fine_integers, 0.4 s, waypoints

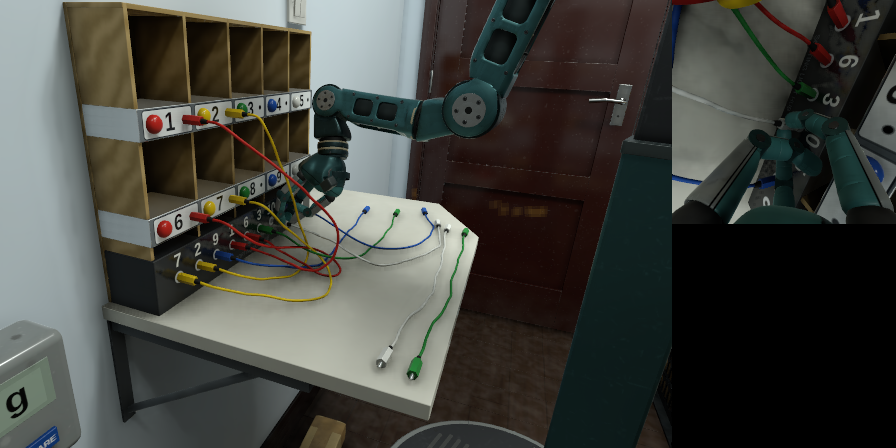R 453 174 47, 38 46 -80, 85 15 50, 20, tips 0 30 106, 9 5 150, -12 7 151. Base. Camera -150 751 353, 60 -72 -35, -76 -65 4
45263,17385,4667,17725,23619,9829,1952,0,2985,10598,919,530,14982,-1189,686,15085,0,0,0

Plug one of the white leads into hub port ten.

45788,17553,4868,17700,23528,9925,1919,0,2909,10617,-1144,-648,13429,928,-523,13608,19,0,-6
